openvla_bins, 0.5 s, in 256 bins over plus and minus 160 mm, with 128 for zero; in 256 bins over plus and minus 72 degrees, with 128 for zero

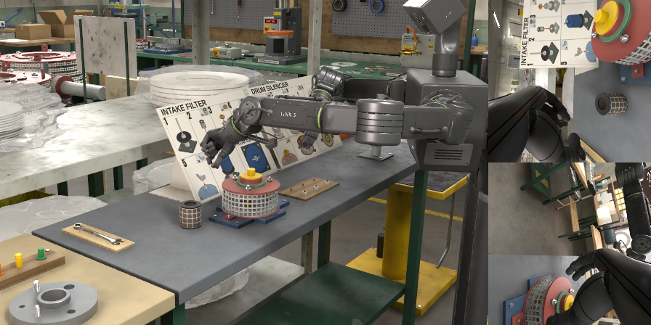R 171 -59 1735, -47 85 23, -2 25 -97, 60, tips 13 3 105, 20 75 105, 5 75 105, -8 34 56, -18 33 50. L -85 9 1514, -55 83 5, 32 27 -91, 11, tips 15 -23 90, 15 -56 92, 6 -37 62, -8 -34 56, -18 -33 50. Base. Camera 614, 1 -96 -28

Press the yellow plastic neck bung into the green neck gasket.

137 128 133 129 122 130 189 128 128 128 128 128 128 128 128 128 128 128 128 128 128 128 128 128 128 128 128 128 34 128 128 128 128 128 128 128 128 128 128 128 128 128 128 128 128 128 128
